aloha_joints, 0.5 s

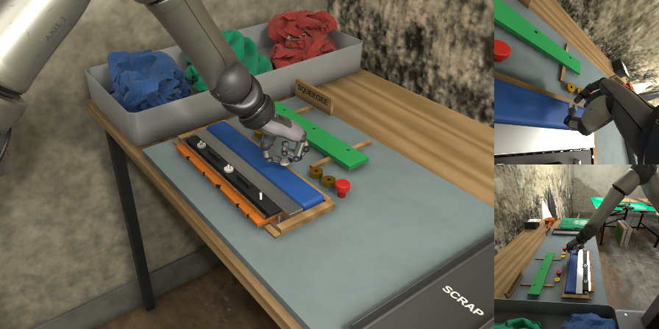R joints 135 -3 4 105 -94 -19 121, 550 -160 64, -1 0 -100, 89 -46 -1, 6, tips 14 26 91, 15 51 92, 5 38 53, -8 36 47. Torso joints 747. Base. Camera 85 -756 582, 44 69 -57, 83 -55 -3
[2.364, -0.052, 0.067, 1.829, -1.649, -0.337, 2.118, 0.07, 0.014, 0.026, 0.091, 0.015, 0.051, 0.092, 0.005, 0.038, 0.053, -0.008, 0.036, 0.047, 0.747, 0.000, 0.000, 0.000]

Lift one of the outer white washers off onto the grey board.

[2.104, 0.108, 0.179, 1.454, -1.553, -0.169, 1.428, 0.00, 0.015, 0.033, 0.088, 0.016, 0.044, 0.089, 0.005, 0.038, 0.053, -0.008, 0.036, 0.047, 0.747, 0.000, 0.000, 0.000]
